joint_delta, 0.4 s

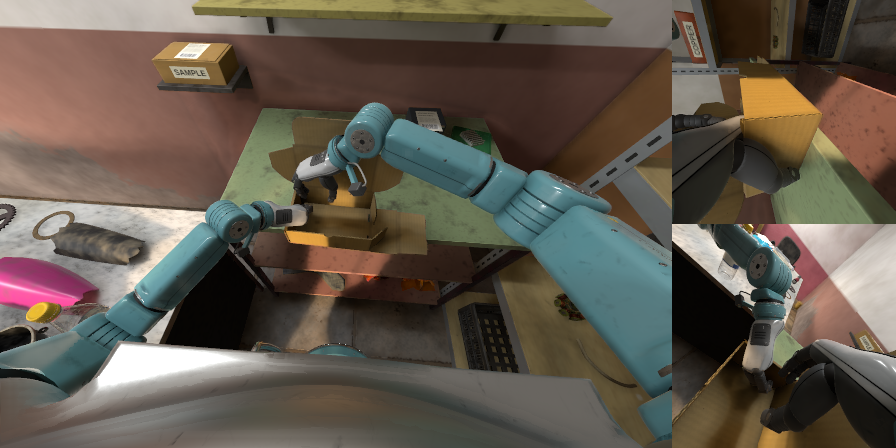R joints 74 12 -74 85 70 -61 -13, 493 76 917, 8 -1 -100, 18 98 0, 51, tips 15 14 125, 21 80 125, 4 80 125. L joints 17 30 -29 110 38 -47 -70, 509 142 823, 73 7 -68, -8 100 3, 5, tips 17 -36 124, 20 -56 124, 4 -57 125. Torso joints 298. Base. Head 4 57. Camera 140 5 1340, 54 4 -84, 7 -100 0

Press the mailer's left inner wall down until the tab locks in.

R503439483421500537369500t500501500i500500500m500500500 L490489500498465502508495t500489496i500503499m500504499 B500500500
